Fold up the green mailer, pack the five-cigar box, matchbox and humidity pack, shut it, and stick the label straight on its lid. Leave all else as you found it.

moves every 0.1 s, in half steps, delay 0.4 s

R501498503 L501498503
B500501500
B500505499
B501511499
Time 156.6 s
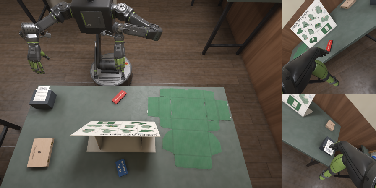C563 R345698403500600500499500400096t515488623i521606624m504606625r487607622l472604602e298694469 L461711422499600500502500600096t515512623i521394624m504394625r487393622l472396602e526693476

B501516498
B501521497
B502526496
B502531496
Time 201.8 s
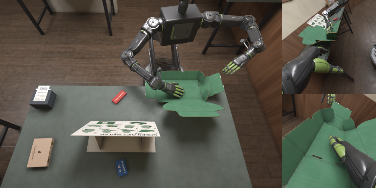C563 R554748386506597522599496489030t555603575i527644596m504653602r482645597l460624584e477709431 L667729422480597487582524552095t534498626i521388622m504387624r487387620l469390598e708697512

L464454486501490498500i500501500
L436426477502480497500m500502500r500502500
L421422474503476495500
L414432474504476493500i500500501
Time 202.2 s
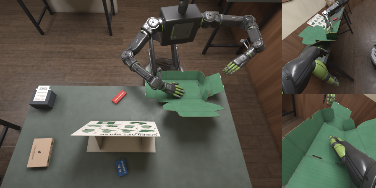C563 R554748386506597522599496489030t555603575i527644596m504653602r482645597l460624584e477709431 L667729422480597487582524553096t516512623i521394624m504394625r487393622l471396602e708697512

L407452477507474493500t500499500
Rm499497504 L398470480509470494500
L391486483512468493500e471468413
Rr500488511 L386496484512466493500
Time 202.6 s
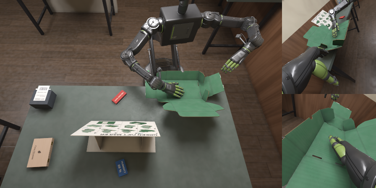C563 R554748386506597522599496489030t555603575i527644596m504653602r482645597l460624584e477709431 L653715417484598487574521564096t515511623i521395624m504395625r487395622l472396603e708695505

Rm499497503 L384498483512466493500
Rm499498503 L386500484512468493500
L392504485510468492500
Rm499497503 L401514487510470492500
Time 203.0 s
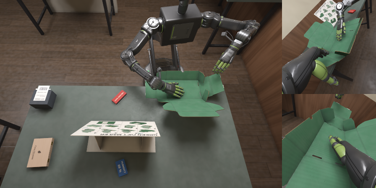C563 R554748386506597522599496489030t555603575i527644596m504654602r482645597l460624584e477709431 L631709413492599492559512580096t515510623i521397625m504396625r487395622l472397603e703690487

Rm499495505 L417528490509476494500
L437544494507482497500
Rm499496504 L458564498506488499500e462516467
L472576498506492499500e472522477
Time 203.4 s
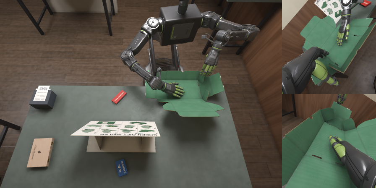C563 R554748386506597522599496490030t555603575i527644596m504654602r483645597l460624584e477709431 L607710409499600499538501592096t515510623i521397625m504396625r487395622l472397603e688682464

L482578498506496499500
L488570492511498498500
L493548478521498494500
L494522465529498493500
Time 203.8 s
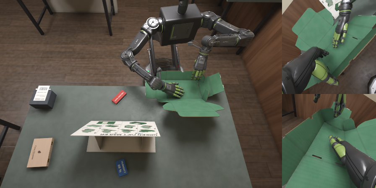C563 R554748386506597522599496490030t555603575i527644596m504654602r483645597l460624584e477709431 L594722408502600505527495596096t515510623i521397625m504396625r487395622l472397603e675681451

L496504456536500490500
L497502455538500490500t500493503
L497512462533500491500t500491503
L497518476526500493500t502488504
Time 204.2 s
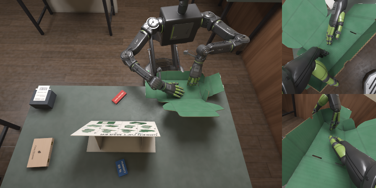C563 R554748386506597522599496490030t555603575i527644596m504653602r482645597l460624584e477709431 L592734405504598517524482595096t515515622i521397625m504396625r487395622l472397603e669687447

Rm499496505 L499516490t503484506
Rr500488512 Lt505483506m499496500
Rm500496505 L501518503501500498500t507483506m499495500
Rr501488512 Lt507483506i501497499m499494500
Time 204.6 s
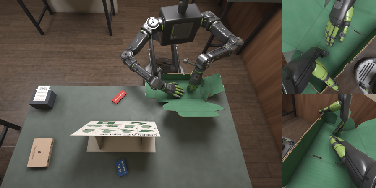C563 R554748386506597522599496490030t555603575i527644596m504653602r482645597l460624584e477709431 L591734398511590542522457587096t512521619i521397625m505398625r487395622l472397603e657687441

Rm500497504 Lt508483505m499493500
R498512503m500496504 L502518501t508482506
R498492499507494512500m500495505 L502518501t509480506m499492499
R491472496502494511500m500494505 Lt509479506i500499500
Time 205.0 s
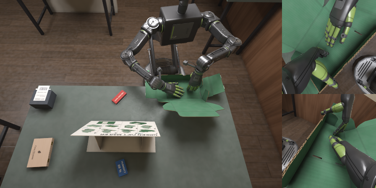C563 R554748386506597522599496489030t555603575i527644596m504654602r482645597l460624584e477709431 L591734397511589545522454586096t511515622i520398625m504399625r487395622l472397603e654687440

R456460502496498509500m500498502 Lt509481505m498491499
R422458508488504507500m500503497r501496504 Lt509480505
R402464509486510503500m500505495r500507493 Li499499500m498490500
R395476509486514503500r499510490 Lt508480505
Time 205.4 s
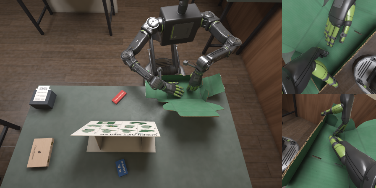C563 R554745386503597523600499492028t555603575i527644596m504649607r483638605l460624584e478707429 L591734397511589545523454586096t513513623i521397625m505399625r487395622l472397603e654687440

R393488508488518504500r499509491 Lm498490500
R392496507491520503500r500505495 Lt508480505m498490499
R393500505491520503500r500502498 Lm498489499
R400500498491520503500 Lt508479505
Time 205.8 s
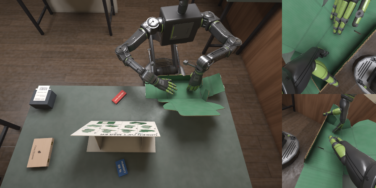C563 R536738387502599514599500486030t555603575i527644596m504652603r483638605l460624584e468704437 L591734397511589544523454586096t514512623i521396625m504398625r487395622l472397603e654687440

R417502483491522503500 Lt509479505
R441506463493524503500e488490521 Lm499489498
R467514437496526502500e507498486
R492516418499526502500e524508456 Lt508481504
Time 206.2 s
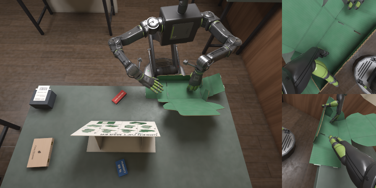C563 R513737388501600505596500472030t555603575i527644596m504653602r482645598l460624584e454701453 L591734397511589544523454586096t514512623i521397625m504397626r487395622l472397603e654687440

R514520411499524502500e537514438 Lt508482504
R529520416499522502500e540512440 Lt507484503m499489498
R546520442499516502500
R555516472500508500500 Lt506485503m499488498
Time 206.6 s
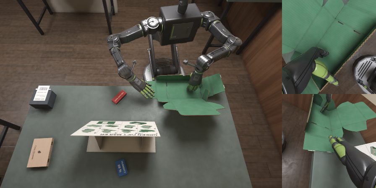C563 R501739376500600500588500452030t555603575i527644596m504653602r482645598l460624584e453700454 L591734398511589544523454586096t516510624i521397625m504397625r487395622l472397603e654687440

R553514504 Lm500487498
R542506528 Lm500486498
R527498547 Lt505486503
R518492560 Lm499485498
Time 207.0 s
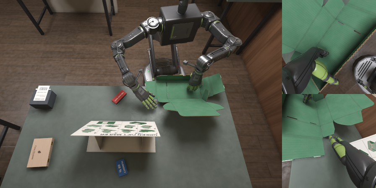C563 R508743364500600500582500442030t555603575i527644596m504653602r482645598l460624584e459702446 L591734397511589544523454586096t517509624i521397625m504398625r487395622l472397603e654687440

R517486564 Lt504486503
R523482563
R530480556i501500500 Lm500484498
R540476548
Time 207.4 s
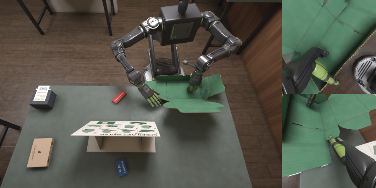C563 R516743371500600500581500442030t555603575i526644597m504653602r482645598l460624584e458703447 L591734397511589544522454586096t517510624i521397625m504398625r487395622l472397603e654687440

R547476538502498501500i502500500
R554482524502494501500 Lt504486503m500483497
R560494497500486500500
R560508475500482500500e534508448 Lt503487503
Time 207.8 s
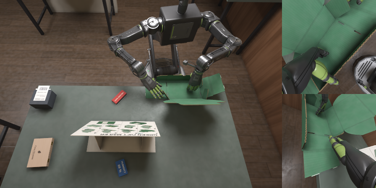C563 R521739385501600500581499442030t555603575i526643597m504653602r482645598l460624584e453700455 L591734397511589544522454586096t516509624i521397625m504397625r487395622l472397603e654687440

R553522461500484500500e541512446 Lt503488503
R542526458500488500500i499500500m502501499e538516453 Lt503489503m500483497
R522518474e521510476 Lt502489503
R499502494500496500500r500501499e501498498 Lt502488503m500482497
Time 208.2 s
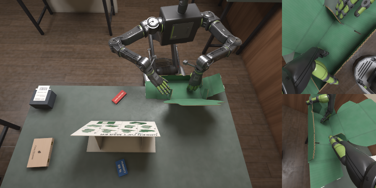C563 R532736388500600500585500447030t555603575i528643597m503653603r482645598l460624584e455700451 L591734397511589544522454586096t516509624i521397625m504397625r487395622l472397603e654687440

R465482513500492500500r500500499
R438472524500488500500m499499500 Lt501487503
R421476524500486500500r500499500 Lt501487503m500482496
R412488520501486498500
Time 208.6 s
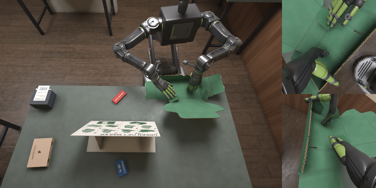C563 R539740382500600500589500454030t555603575i527643597m505654602r482645598l460624584e462703442 L591734397511589544522454586096t516512623i521397625m504397626r487395622l472397603e654687440

R406498519501486498500
R404504525499488497500 Lt501489502
R413506536499492494500m500500501 Lt500490502
R429510549500496493500
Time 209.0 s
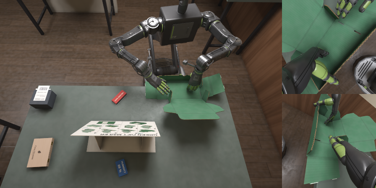C563 R523735388501600499593499463030t555603575i527643597m504653602r482644597l460624584e454700453 L591734398511589544522455586096t516509624i521397625m504396626r487395622l472397603e654687440

R456514567499500494500 Lt500492502m501481496
R479518582498502496500 Lt500493502
R494518595501502496500 Lt500494501
R501518599501502496500e492460598 Lt500494501
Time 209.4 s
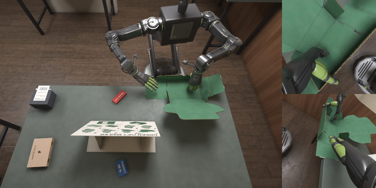C563 R505737394504600499595496469030t555603575i527643597m504653602r482644597l460624584e448698464 L591734397512589544521455587096t516508624i521397625m503397626r487395622l472397603e654687440

R501520599501504496500 Lt500494501
R503516586501504496500 Lt500496500m502480495
R502510547 Lt500497500
Lt500498500
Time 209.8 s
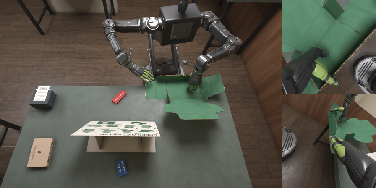C563 R500740413508600497594492468030t555603575i527643597m504653602r482644597l460624584e443689485 L591734397512589544521455587096t515509624i521397625m504397626r487395622l472397603e654687440

Lm502479495
hold
R501498498500500500500
Lm501478495
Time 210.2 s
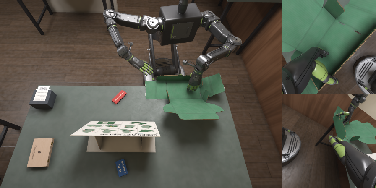C563 R500743428510599496594489466030t555603575i527643597m504653602r482644597l460624584e443682502 L591734397512589543521455587095t516507623i521397625m504397625r487395622l472397603e654687440

R502500497
Lm501477495
Lt499499500
hold
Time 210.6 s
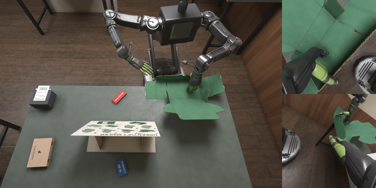C563 R499743428510599496594489467030t555603575i527643597m504653602r482644597l460624584e443682502 L591734397512589543521455587095t516507623i521397625m504397625r487395622l472397603e654687440

Lm501476495
hold
hold
Lt498498501
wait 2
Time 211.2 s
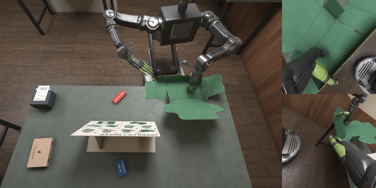C563 R500743428510599496594489467030t555603575i527643597m504653602r482644597l460624584e443683502 L591734397512589543521455587095t516507623i521397625m504397625r487395622l472397603e654687440

hold
hold
hold
R529496488500498500500
R555494479502496501500
